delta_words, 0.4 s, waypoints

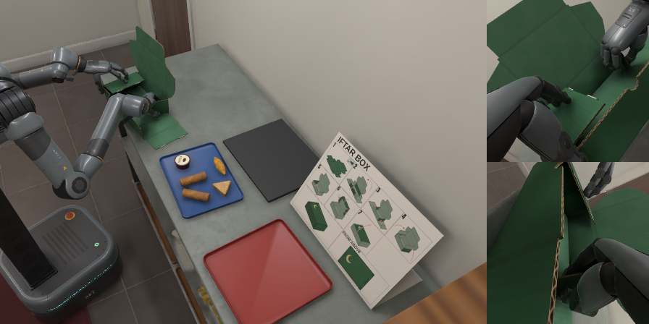R -351 1108 1318, 39 87 30, -30 -18 94, 0, tips 13 40 121, 24 53 123, 6 57 123, -14 60 121. L -537 1053 1433, 34 94 9, -90 35 -27, 96, tips 19 11 122, 28 -98 126, 6 -107 125, -18 -107 121. Base. Camera 1128, 0 73 69, 100 0 0

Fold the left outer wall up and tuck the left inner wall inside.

R left 3 down 14 near 1 tipnear 1 tipleft 1t505511496i500495498m500499500r500497499 L left 7 down 3 away 11 tipnear 2 cw 14 tipleft 3 close 2t498498501i500500500m500507500r500507500 B500500500
